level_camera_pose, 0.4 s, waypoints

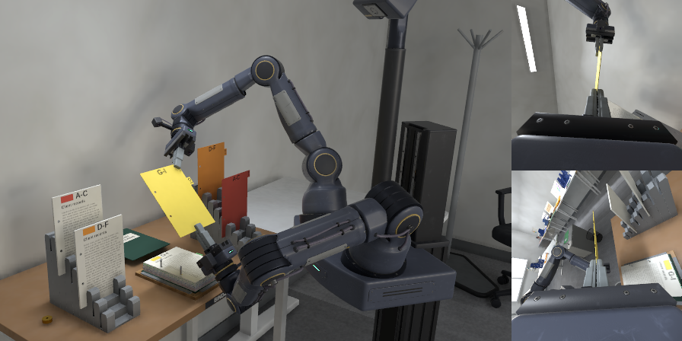R -219 396 1442, 2 50 -87, -58 71 40, 0. L -139 538 1305, -59 -71 40, -58 71 40, 1. Base. Camera 746, 1 27 96, 100 -4 0
R445599610502550413442571540000 L465634576441429540442571540001 B500500500

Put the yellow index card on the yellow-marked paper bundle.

R445599610501550413442571540014 L465634576442429540442571540000
